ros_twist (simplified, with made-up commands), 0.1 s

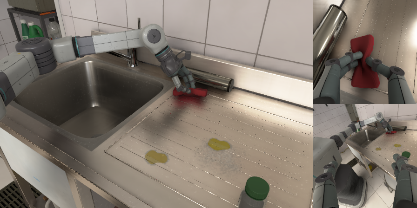R 524 -105 1126, -26 89 -38, 96 18 -23, 126, tips 0 -75 146, 12 74 147, -12 74 147. L 697 564 886, 55 -21 -81, -46 -88 -9, 11, tips 0 10 139, 12 -13 142, -12 -22 145. Camera 473 -177 1331, 11 83 -55, 99 -14 -1

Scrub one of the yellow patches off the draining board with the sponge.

right_twist: {linear: {x: 0.000, y: 0.000, z: 0.000}, angular: {x: 0.00, y: 0.00, z: 0.00}}
right_gripper: {position: 0.126}
right_thumb: {thumb_x: 0.000, thumb_y: 0.000, thumb_z: 0.000}
right_index: {index_x: 0.000, index_y: 0.000, index_z: 0.000}
right_middle: {middle_x: 0.000, middle_y: 0.000, middle_z: 0.000}
left_twist: {linear: {x: -0.002, y: 0.002, z: 0.084}, angular: {x: 0.00, y: 0.00, z: 0.00}}
left_gripper: {position: 0.009}
left_thumb: {thumb_x: 0.000, thumb_y: 0.052, thumb_z: 0.027}
left_index: {index_x: 0.000, index_y: -0.033, index_z: 0.023}
left_middle: {middle_x: 0.000, middle_y: -0.032, middle_z: 0.021}
